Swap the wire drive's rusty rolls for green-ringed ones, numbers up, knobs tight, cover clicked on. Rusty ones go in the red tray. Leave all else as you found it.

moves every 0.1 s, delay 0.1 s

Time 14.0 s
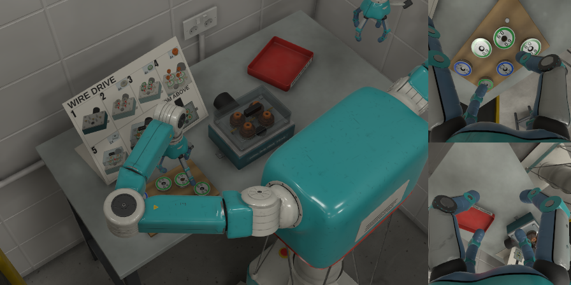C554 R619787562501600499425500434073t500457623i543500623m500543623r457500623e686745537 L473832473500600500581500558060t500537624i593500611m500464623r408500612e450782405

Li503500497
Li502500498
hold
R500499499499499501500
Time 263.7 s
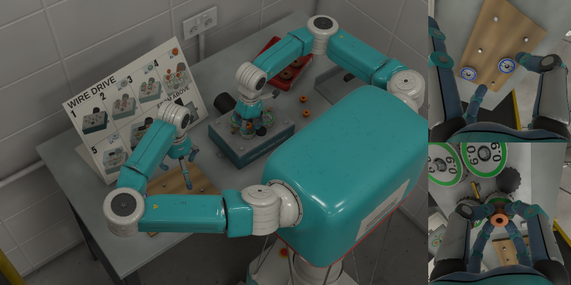C554 R528838512500600500480500402026t500480624i519500623m500520624r480500624e583788560 L476830472500600500593500536060t500536623i590500614m500463623r404500609e450780404

R500499500500442500500t500494499i506500499m500505499r494500499
R501499500500440500500t500495500i505500500m500504500r496500500
R501498500500441501500t500497500r497500500
R501498499500441501500
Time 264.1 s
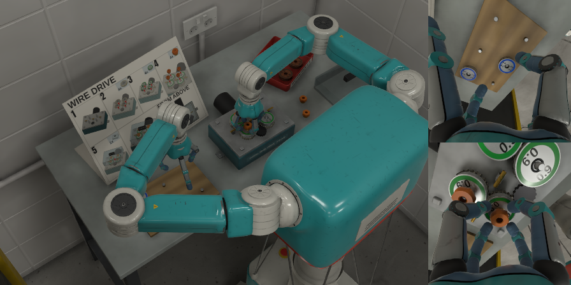C554 R528838512500600500562500421036t500475623i524500623m500524623r476500623e583787560 L476830472500600500593500536060t500536623i590500614m500463623r404500609e450780404

R500499499500441500500
R500499499500441500500
R500499499500442500500
R501498500500441501500
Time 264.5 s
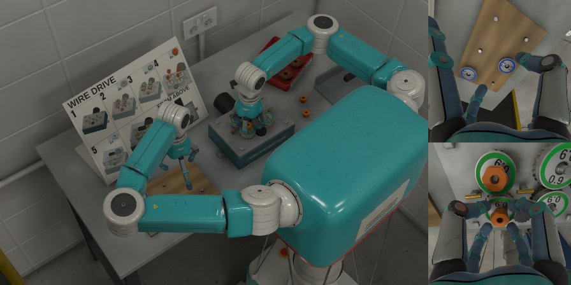C554 R527838512500600499600500496036t500475623i525500623m500524623r475500623e583787560 L476830472500600500593500536060t500536623i590500614m500463623r404500609e450780404

R501498499500441501500
R501498499500441500500
R501499499500441500500
R500499500500441500500
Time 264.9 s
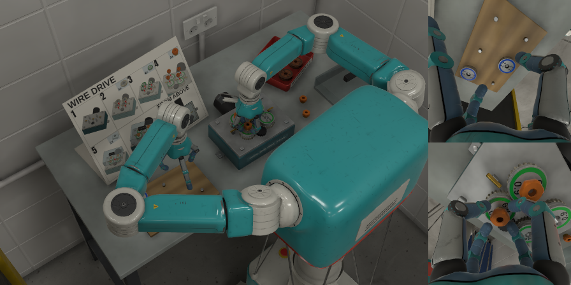C554 R528837512501600500567500574036t500475623i525500623m500524623r475500623e583786560 L476830472500600500593500536060t500536623i590500614m500463623r404500609e450780404

R500499500500441501500
R501499499500441501500
R501499499500442500500
R501499499500441500500
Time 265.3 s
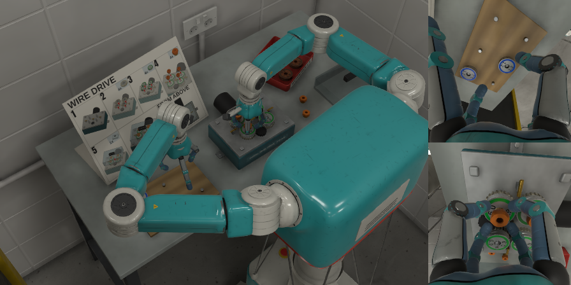C554 R528838512500600500487500599036t500475623i525500623m500524623r475500623e583786560 L476830472500600500593500536060t500536623i590500614m500463623r404500609e450780404

R500498499500441500500
R501498500500441500500
R501499500501441500500
R501499500500440501500
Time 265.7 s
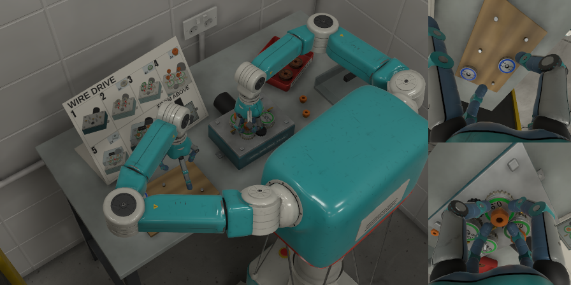C554 R528838512501600500416500554036t500475623i525500623m500524623r475500623e582786559 L476830472500600500593500536060t500536623i590500614m500463623r404500609e450780404

R500499499500440500500
R500499499500442500500
R500498499500441500500
R501498499500445500500
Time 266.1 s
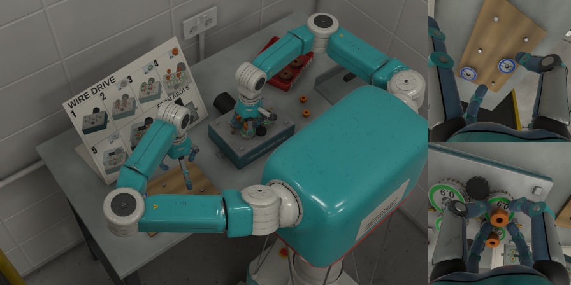C554 R527838512500600500405500470036t500475623i525500623m500524623r475500623e582785559 L476830472500600500593500536060t500536623i590500614m500463623r404500609e450780404

R501499500500465500500
hold
hold
hold
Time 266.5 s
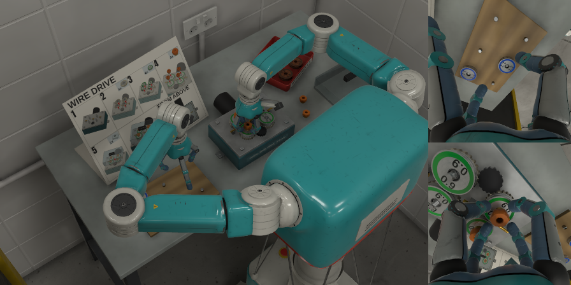C554 R528838512500600500418500442036t500475623i525500623m500524623r475500623e583785560 L476830472500600500593500536060t500536623i590500614m500463623r404500609e450780404

Rt500504500i495500500m500495500r505500500
R501498499500503500500
R501498499500512500500t500504500i495500500m500495500r505500500
R500498499501524500500t500504500i495500500m500494500r505500500
R500499499501539500500t500504500i495500500m500495500r505500500
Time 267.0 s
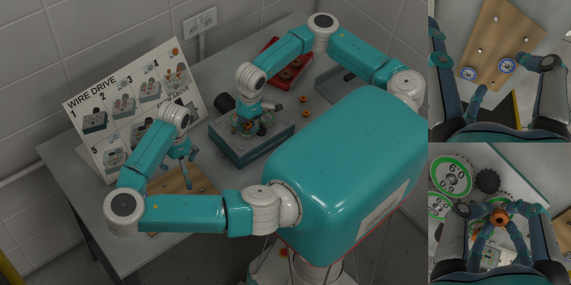C554 R528837512500600500409500458026t500480623i519500623m500519624r480500623e582785559 L476830472500600500593500536060t500536623i590500614m500463623r404500609e450780404

R501499499500551500500t500504501i495500500m500499500r505500500
R501499500500557500500t500504498i493500496m500492496r508500496
R501499500500559500500t500512493i481500489m500480489r520500489
R500499499500560500500t500519488i472500481m500470480r529500480e500504500
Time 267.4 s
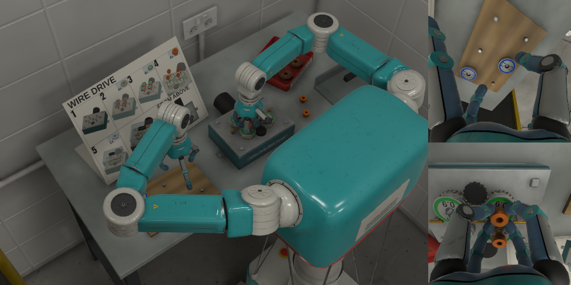C554 R528838512501600500407501536021t500482623i517500623m500517623r483500623e582785559 L476830472500600500593500536060t500536623i590500614m500463623r404500609e450780404

R501498499500559501500t500520488i470500480m500469479r530500480
R501498499500559501500m500470480r529500480
R501498499500559500500i471500481
R501498499500559500500
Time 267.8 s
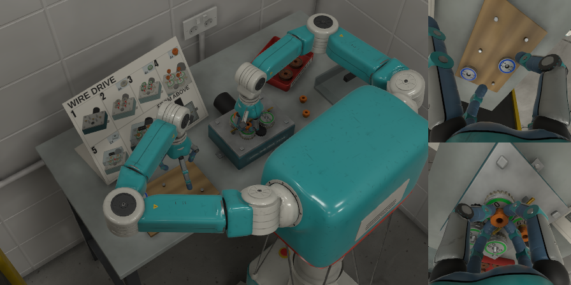C554 R528838512500600500468500595020t500483622i517500622m500516623r483500623e582786559 L476830472500600500593500536060t500536623i590500614m500463623r404500609e450780404

R501498499500559500500
R501498499500560500500
R501498499500559500500
R501498499500558500500
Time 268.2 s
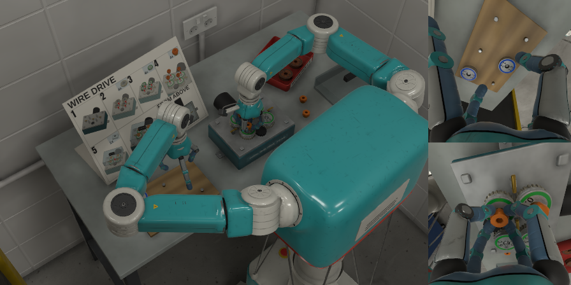C554 R528838512500600500551500586020t500483622i517500622m500516623r483500622e583786560 L476830472500600500593500536060t500536623i590500614m500463623r404500609e450780404

R501498499500560500500e499504499
R500498499500559500500
R500498499500559500500
R500498499500560500500
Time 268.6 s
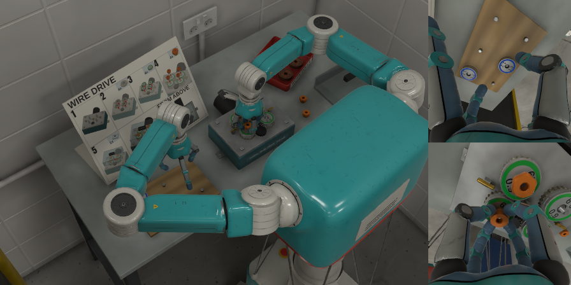C554 R528838512500600500599500516020t500483622i517500622m500516623r483500622e583787560 L476830472500600500593500536060t500536623i590500614m500463623r404500609e450780404

R500498499500559500500
R500498499500559500500
R500498499500559500500
R500498499500560500500
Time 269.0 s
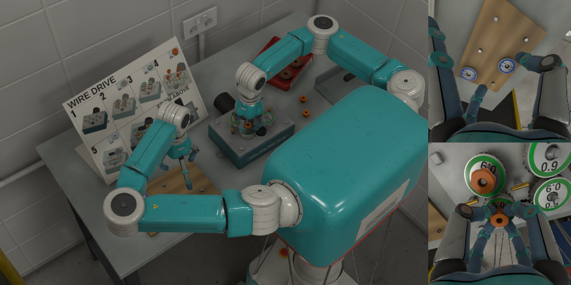C554 R528838512500600499576500435020t500483622i517500622m500516623r483500622e583787560 L476830472500600500593500536060t500536623i590500614m500463623r404500609e450780404

R500498499500559500500
R500498499500559500500e499503499
R500498499500560500500
R501498499500559500500
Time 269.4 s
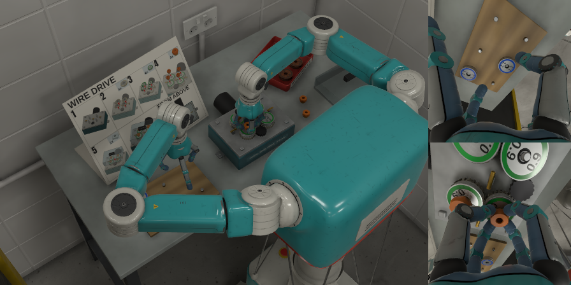C554 R528838512499600500498500400020t500483622i517500622m500516623r483500622e583788560 L476830472500600500593500536060t500536623i590500614m500463623r404500609e450780404

R501498499500555500500
R500498500500536499500
hold
hold
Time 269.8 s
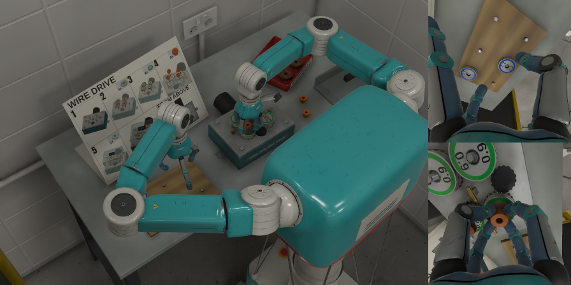C554 R528838512500600500448500415020t500483622i517500622m500516623r483500622e582789559 L476830472500600500593500536060t500536623i590500614m500463623r404500609e450780404

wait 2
Rt500515492i477500487m500477487r523500487
R501498499500497500500t500505497i492500496m500492496r508500496
R501498499500488501500t500499500i501500500m500501500r499500500
R501498500500477501500t500498500i502500500m500502500r498500500
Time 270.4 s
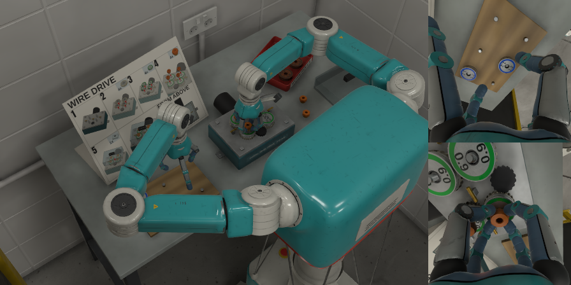C554 R528838512500600500452500413022t500482622i517500623m500517623r482500623e583788560 L476830472500600500593500536060t500536623i590500614m500463623r404500609e450780404

R501498500500461500500t500497500i503500500m500503500r497500500
R501498499501448500500t500496500i503500500m500503500r497500500
R500499499501442500500t500496501i505500500m500505500r495500500
R500499499500442500500
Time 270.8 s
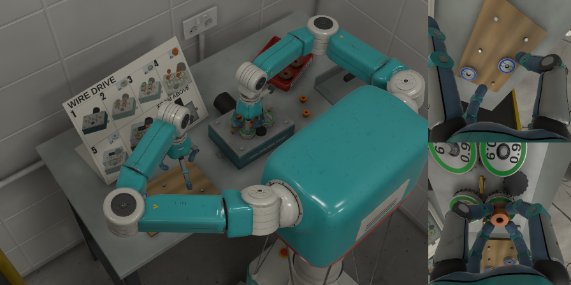C554 R528838512499600500512500401029t500478622i521500623m500521623r479500623e583788560 L476830472500600500593500536060t500536623i590500614m500463623r404500609e450780404

R501499499500442500500t500498500
R501499500500441500500t500499500
R501498500500441500500t500499500
R500498500500441501500
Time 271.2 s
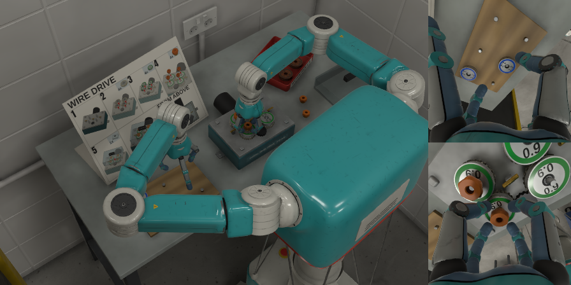C554 R528838512500600500583500445035t500476623i524500623m500525623r476500623e583787560 L476830472500600500593500536060t500536623i590500614m500463623r404500609e450780404

R500499499500441501500
R501499499500440500500
R501498499500441500500
R501498499500441500500
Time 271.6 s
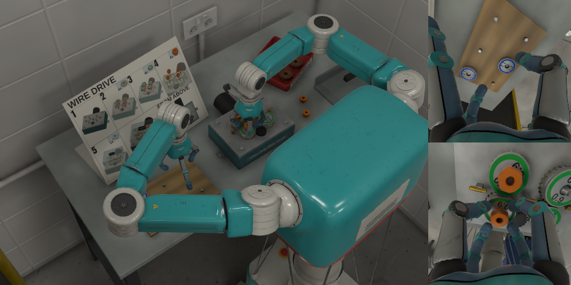C554 R528838512500600499596500528036t500476623i525500623m500525623r475500623e583787560 L476830472500600500593500536060t500536623i590500614m500463623r404500609e450780404

R501499499500441501500
R500499499500441501500
R500499500500442500500
R500498500500442500500
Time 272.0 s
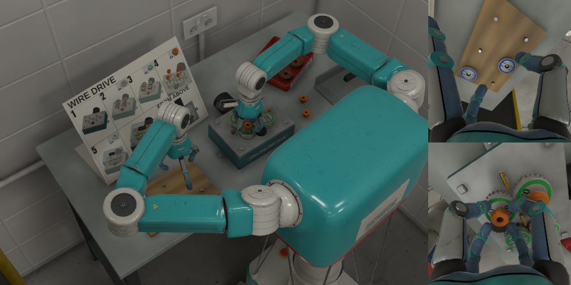C554 R528838512500600500540500591036t500476623i525500623m500525623r475500623e583786560 L476830472500600500593500536060t500536623i590500614m500463623r404500609e450780404

R501498499500441500500
R501498499500441500500
R501499499500440500500
R501499500500441501500
